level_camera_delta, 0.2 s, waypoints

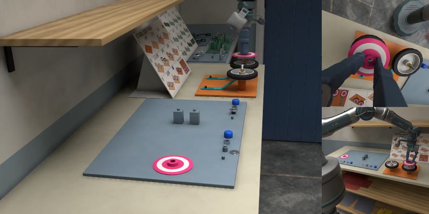R 344 397 1749, -4 99 -13, -22 -13 -97, 28. Base. Camera 536, -2 34 94, 100 5 0

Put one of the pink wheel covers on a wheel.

R500502500500500500472 B500500500
